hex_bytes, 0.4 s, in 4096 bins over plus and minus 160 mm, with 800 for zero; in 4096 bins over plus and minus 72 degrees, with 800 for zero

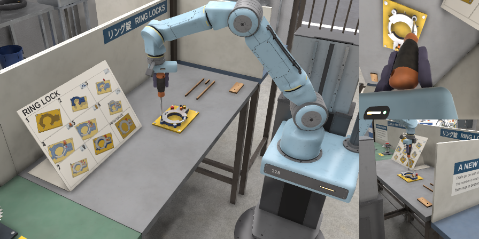R -88 638 1205, 0 100 -5, -100 -1 -4, 33. Camera 1679, 0 55 83, 100 0 0

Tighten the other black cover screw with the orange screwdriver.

8017F97628018007EBAD4
